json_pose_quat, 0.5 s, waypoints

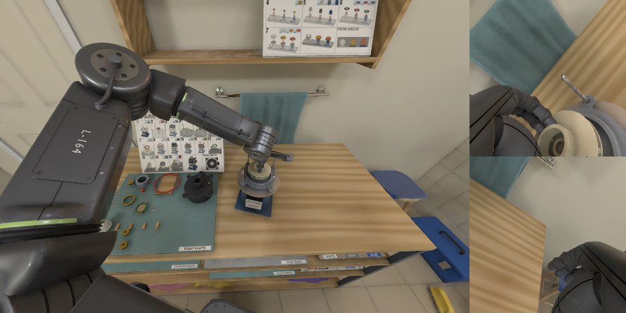R 418 -385 383, 0 0 -100, 100 0 0, 81, tips 13 -10 103, 18 89 104, 3 90 105, -11 90 102, -24 88 86. L 537 60 207, 0 1 -100, -99 -12 0, 33, tips 13 -17 104, 20 -62 105, 5 -62 105, -8 -34 51, -18 -33 46. Base. Head 18 42. Camera 132 24 610, 71 23 -67, 31 -95 0
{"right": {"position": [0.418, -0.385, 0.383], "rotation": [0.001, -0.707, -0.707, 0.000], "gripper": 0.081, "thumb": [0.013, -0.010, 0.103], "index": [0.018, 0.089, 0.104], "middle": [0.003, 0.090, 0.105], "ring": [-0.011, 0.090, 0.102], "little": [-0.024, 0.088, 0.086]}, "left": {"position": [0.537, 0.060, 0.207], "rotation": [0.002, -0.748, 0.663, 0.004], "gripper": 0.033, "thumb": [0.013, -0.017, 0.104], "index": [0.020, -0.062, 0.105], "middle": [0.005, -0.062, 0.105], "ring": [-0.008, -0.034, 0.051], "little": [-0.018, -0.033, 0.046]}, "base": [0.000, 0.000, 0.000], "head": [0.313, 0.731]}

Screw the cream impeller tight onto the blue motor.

{"right": {"rotation": [0.000, -0.707, -0.708, 0.001]}, "left": {"position": [0.537, 0.061, 0.207], "rotation": [0.000, -0.282, 0.959, 0.003], "gripper": 0.019, "thumb": [0.013, -0.029, 0.102], "index": [0.019, -0.056, 0.104], "middle": [0.005, -0.056, 0.103], "ring": [-0.008, -0.035, 0.048], "little": [-0.018, -0.034, 0.044]}}
